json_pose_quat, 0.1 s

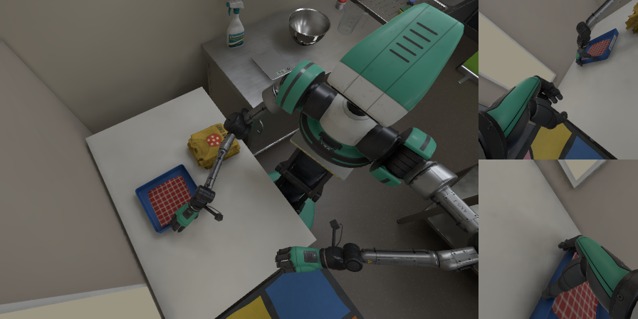R 607 -248 852, 0 -18 -98, 100 -1 0, 96, tips 15 -12 123, 21 104 125, 4 106 125, -13 107 121, -28 104 102. L 469 140 1042, 31 -19 -93, -57 75 -34, 27, tips 15 -25 124, 21 -68 126, 4 -68 125, -13 -69 122, -28 -70 109. Base. Camera 639 19 1916, -35 -26 -90, -68 74 5
{"right": {"position": [0.607, -0.248, 0.852], "rotation": [0.063, 0.709, 0.699, -0.063], "gripper": 0.096, "thumb": [0.015, -0.012, 0.123], "index": [0.021, 0.104, 0.125], "middle": [0.004, 0.106, 0.125], "ring": [-0.013, 0.107, 0.121], "little": [-0.028, 0.104, 0.102]}, "left": {"position": [0.469, 0.140, 1.042], "rotation": [0.118, -0.323, 0.928, -0.144], "gripper": 0.027, "thumb": [0.015, -0.025, 0.124], "index": [0.021, -0.068, 0.126], "middle": [0.004, -0.068, 0.125], "ring": [-0.013, -0.069, 0.122], "little": [-0.028, -0.070, 0.109]}, "base": [0.000, 0.000, 0.000]}

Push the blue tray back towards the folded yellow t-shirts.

{"right": {"position": [0.601, -0.271, 0.852], "rotation": [0.062, 0.709, 0.700, -0.063], "thumb": [0.015, -0.012, 0.124], "index": [0.021, 0.106, 0.125], "middle": [0.004, 0.107, 0.126], "ring": [-0.012, 0.106, 0.122], "little": [-0.028, 0.104, 0.103]}, "left": {"middle": [0.004, -0.069, 0.125]}}
